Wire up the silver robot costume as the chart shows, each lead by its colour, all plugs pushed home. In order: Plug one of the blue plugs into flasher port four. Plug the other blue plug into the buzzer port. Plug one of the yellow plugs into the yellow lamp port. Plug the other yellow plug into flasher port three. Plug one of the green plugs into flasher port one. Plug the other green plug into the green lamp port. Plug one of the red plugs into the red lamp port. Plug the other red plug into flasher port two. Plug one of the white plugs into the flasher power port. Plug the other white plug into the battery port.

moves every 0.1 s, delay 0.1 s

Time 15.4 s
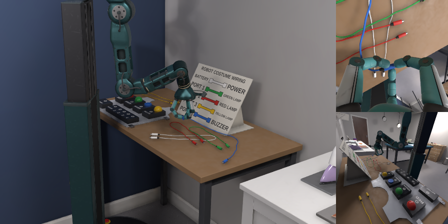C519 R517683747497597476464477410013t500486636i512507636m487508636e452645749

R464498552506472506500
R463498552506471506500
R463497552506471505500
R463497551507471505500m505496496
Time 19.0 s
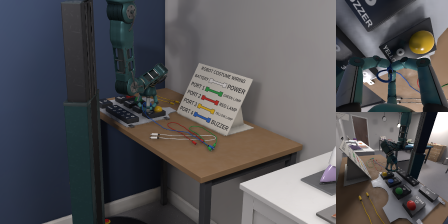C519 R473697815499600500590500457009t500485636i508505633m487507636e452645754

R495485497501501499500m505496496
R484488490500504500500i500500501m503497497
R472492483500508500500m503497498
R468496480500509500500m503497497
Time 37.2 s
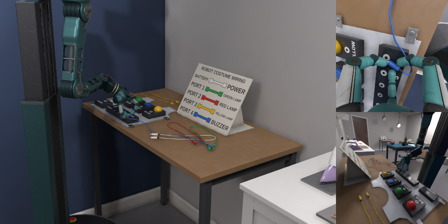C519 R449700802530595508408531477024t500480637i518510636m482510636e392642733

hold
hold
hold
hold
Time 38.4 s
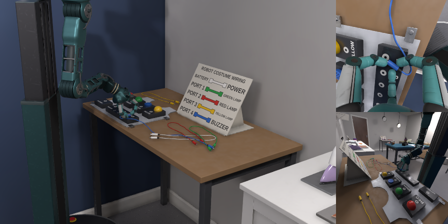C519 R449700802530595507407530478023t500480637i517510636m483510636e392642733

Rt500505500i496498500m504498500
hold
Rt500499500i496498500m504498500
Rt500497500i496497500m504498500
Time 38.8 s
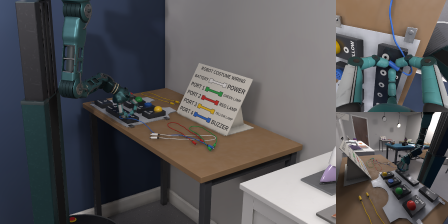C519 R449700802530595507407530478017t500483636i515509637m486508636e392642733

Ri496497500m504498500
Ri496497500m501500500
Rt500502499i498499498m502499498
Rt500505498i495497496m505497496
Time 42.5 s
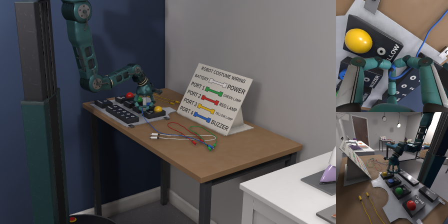C519 R468699820496600497417496444010t500489634i512507637m488507638e410644765

Ri487492491m514492490
hold
Rt500503498
R504501502
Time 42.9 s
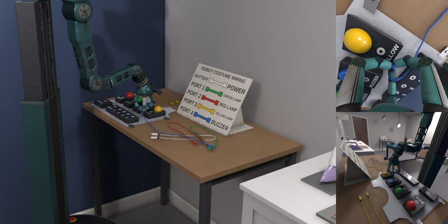C519 R468699820496600497417495444009t500490634i512507637m488507638e410644764

R506501504500500500500
R508499505
R508497505502500497500
R508493505504500495500
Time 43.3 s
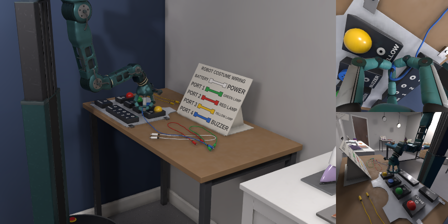C519 R468699820495600497417494444009t500490634i512507637m488507638e411644765

R508488505i486492490
R504484501501502498500t500504497
R493485488500507499500
R480491474500512500500
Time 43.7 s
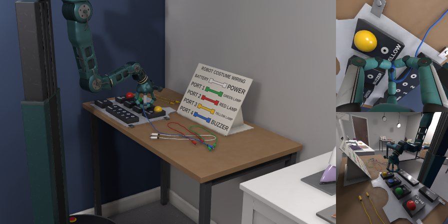C519 R470694820500600500416500446007t500490634i511506637m489506637e408644763

R475495467500516499500
R476498469500516500500
R481501475500513500500
R487503483500509500500
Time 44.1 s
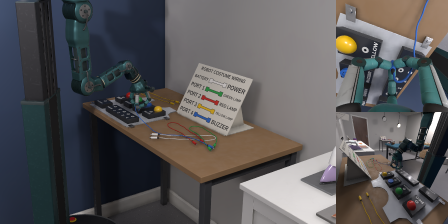C519 R461692809500600500407501463007t500490633i511506637m489506637e400645754

R492504490499505500500
R496503494499503501500
R498501496
R498500498
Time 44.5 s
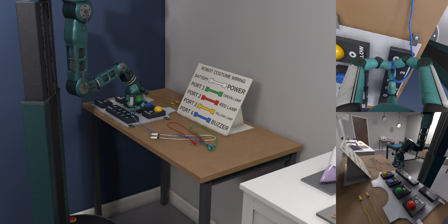C519 R457693804500600500404500472007t500490633i511506637m489506637e396645750

hold
hold
hold
hold
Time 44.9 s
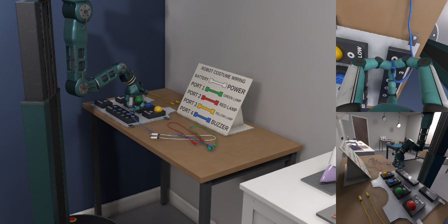C519 R457693803500600500404500472007t500490633i511506637m489506637e396645749

hold
hold
R499502500
R497504500501500501500
R496505499
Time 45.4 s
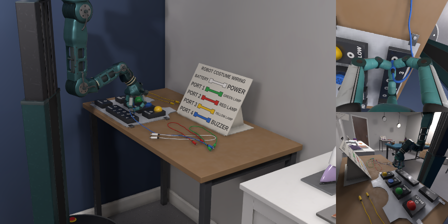C519 R456694803500600500404500472007t500490633i511506637m489506637e396645749

R495506499501500502500
R497506499
R499505500
R500504500
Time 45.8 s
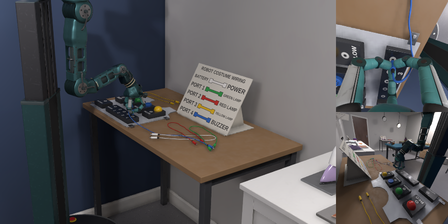C519 R455696803498600501404498472007t500490633i511506637m489506637e395645749

R500505501
R500506501
R500506501
R500506500
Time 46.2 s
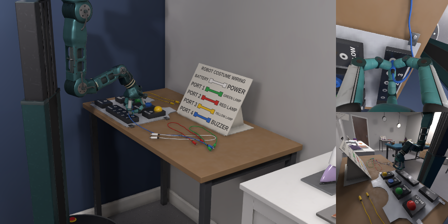C519 R455697803498600501404498472007t500490633i511506637m489506637e395645749

hold
hold
R500506501501500500500t500505497i485491489m515491489
R500507500t500510493i479488482m521488481
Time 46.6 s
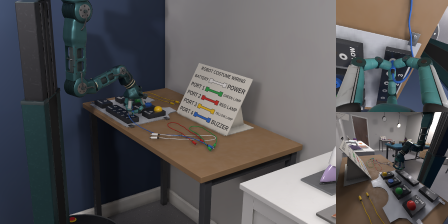C519 R455698803498600501404498472007t500490633i511506637m489506637e395645748

R500509500t500512492i477487479m523487479
R500510500m523487478
hold
hold
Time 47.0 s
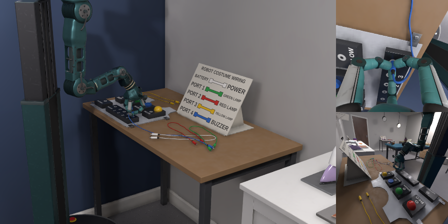C519 R455699803498600502404499472007t500490633i511506637m489506637e395645748

R500503500m523487479
R500501500t500508495i482490485m518490485
Rt500499500i494497494m505497494
R500501500t500493503i503502499m496502499
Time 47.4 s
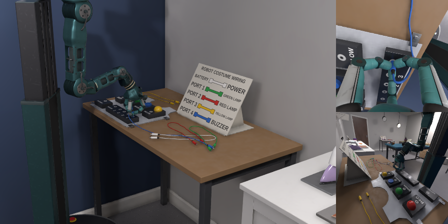C519 R455699803498600502404499472007t500490633i511506637m489506637e395645748

Rt500492504i505503500m495503500
Rt500492504i505503501m495503501
Rt500497502i504502501
Rt500499500m499501500
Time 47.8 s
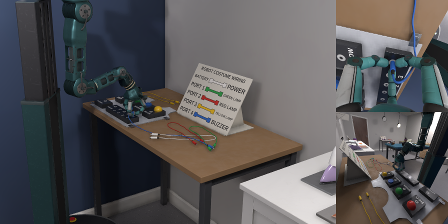C519 R455699803498600502404499472019t500481637i515509636m485509637e394645748

Rt500501499
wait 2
R500493500t500498500i503502500m498501500
R500486500
R500474500i502501500
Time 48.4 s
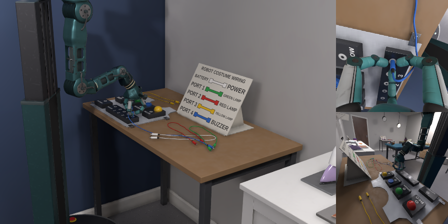C519 R455697803498600502404499472023t500481636i518510637m483510636e394645748

R501465497500501500500i499500500
R503463481499506500500
R505469463498512500500
R506479448497517499500
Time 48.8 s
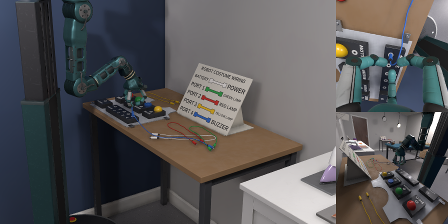C519 R456682795499600502402499480024t500480636i518510637m482510637e393645748

R506488440496520499500
R506495436496522499500
R505499436495523499500
R505501437494523499500
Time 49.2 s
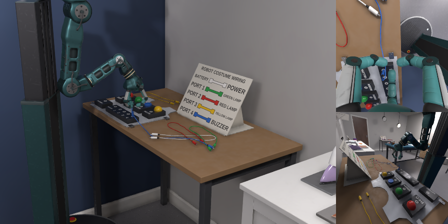C519 R458679773500600498400500507024t500480636i518510637m482510637e387644746

R504503437494523498500
R503505436494524498500
R502506435493524498500
R501506435493523497500
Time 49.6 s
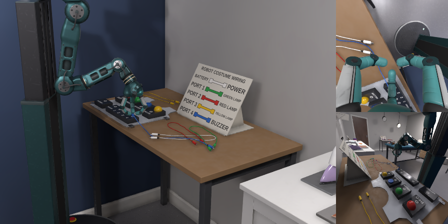C519 R460680746500600492408503540024t500480636i518510637m482510637e381643751

R501506435493523497500
R500506435494523496500
R499506435494522496500
R498506436493521496500
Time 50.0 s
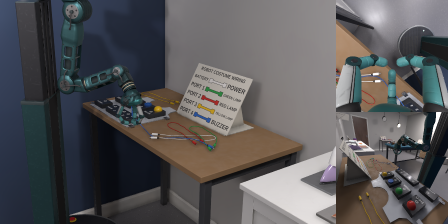C519 R460682719500599484427511567024t500480636i518510637m482510637e385644758

R498506436494521496500
R497506435494520496500
R496505435495519496500
R495505435495518495500
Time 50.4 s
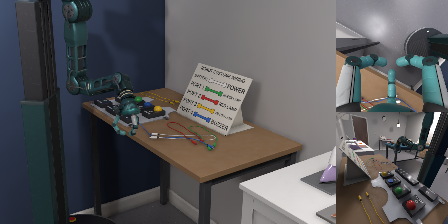C519 R458684692500597477450520584024t500480636i518510637m482510637e395645757

R494504435495518494500
R493504436496517494500
R492503436496517495500
R492503440496515495500
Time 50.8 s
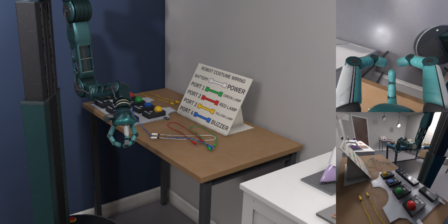C519 R456686665502596473475527593024t500480636i518510637m482510637e406645748

R492502447497513495500
R494501465498508496500
R498501482498504498500
R500501494
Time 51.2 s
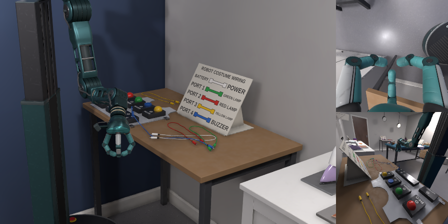C519 R453687646503595470491530595024t500480636i518510637m482510637e413642736

hold
hold
R500500500
B500500501
